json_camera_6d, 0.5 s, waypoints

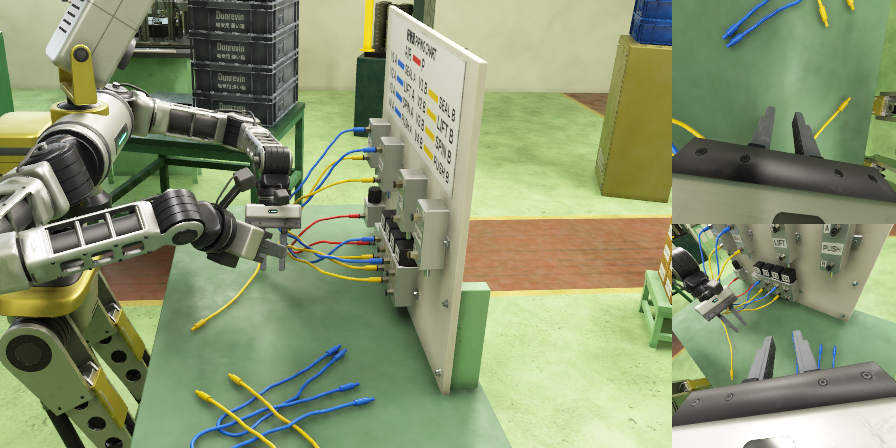R -105 37 1114, 51 22 83, 79 27 -55, 26. L -127 82 1417, -2 100 -1, -100 -2 -3, 26. Base. Camera 758, 3 -92 -39
{"right": {"position": [-0.105, 0.037, 1.114], "rotation": [0.345, -0.938, 0.037, 0.788, 0.268, -0.554], "gripper": 0.026}, "left": {"position": [-0.127, 0.082, 1.417], "rotation": [0.029, -0.006, -1.000, -0.999, -0.017, -0.029], "gripper": 0.026}, "base": [0.000, 0.000, 0.000]}

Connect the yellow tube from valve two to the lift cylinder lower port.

{"right": {"position": [-0.105, 0.037, 1.114], "rotation": [0.345, -0.938, 0.037, 0.788, 0.268, -0.554], "gripper": 0.026}, "left": {"position": [-0.193, 0.140, 1.405], "rotation": [-0.416, -0.064, -0.907, -0.884, -0.205, 0.420], "gripper": 0.026}, "base": [0.000, 0.000, 0.000]}
